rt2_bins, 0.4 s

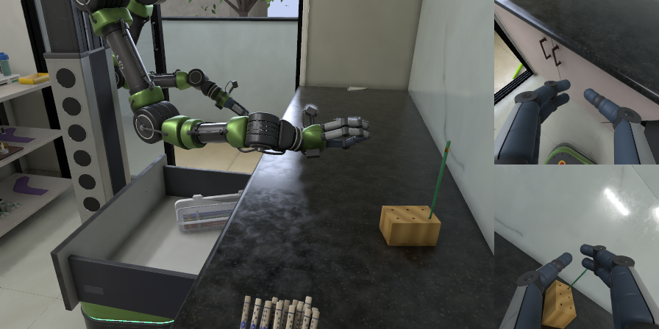R 752 -434 409, 98 -9 17, -19 -67 72, 12, tips 0 -15 146, 12 14 147, -12 15 147. L 420 217 247, 69 32 -65, 42 -91 0, 20, tips 0 20 145, 12 -18 147, -12 -18 147. Base. Camera 557 -1309 727, -8 91 -42, 100 8 -1

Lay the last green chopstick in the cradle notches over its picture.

0 189 81 168 222 126 93 229 128 128 128 128 128 128 128 128 128 128 128 128 128 128 128 215 128 128 128 128 128 128 128 128 128 128 128 128
